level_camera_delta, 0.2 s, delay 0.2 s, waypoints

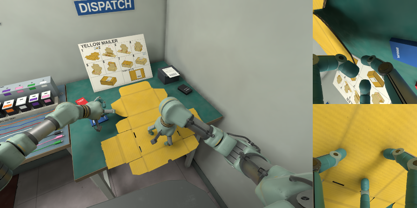R 27 604 420, -12 96 24, -43 -27 86, 75, tips 0 -46 147, 39 23 147, -39 23 147. L -246 573 554, 42 61 67, -50 77 -40, 10, tips 0 0 147, 17 -9 108, -17 -9 108. Base. Head -18 44. Camera 1430, 0 69 72, 100 0 0

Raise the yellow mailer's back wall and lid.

R500509501502500501495t500505500i501500500m501497499 L530500514500500500501t500500500i500500500m500500500 B500500500
